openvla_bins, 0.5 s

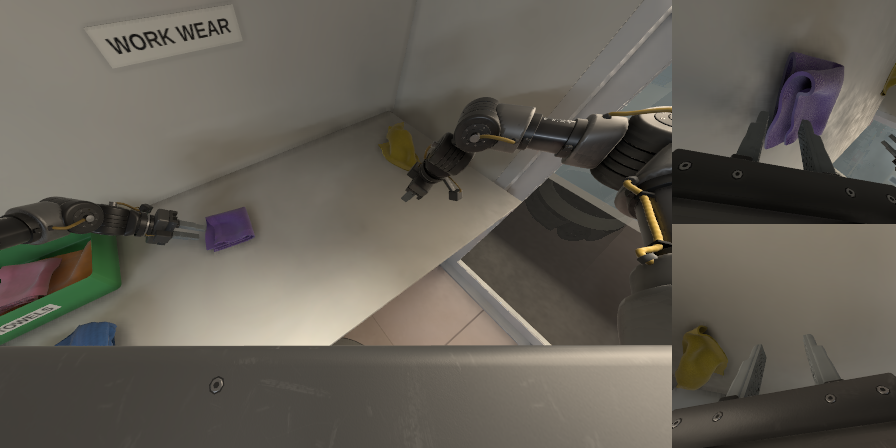R 231 -101 699, -12 26 96, -59 76 -28, 46. L -451 28 731, 64 18 75, 67 -62 -42, 36. Base. Head 0 56. Camera 668, 0 -56 -83

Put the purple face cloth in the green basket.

128 128 128 128 128 128 106 124 114 104 101 83 130 103 128 128 128 128 128
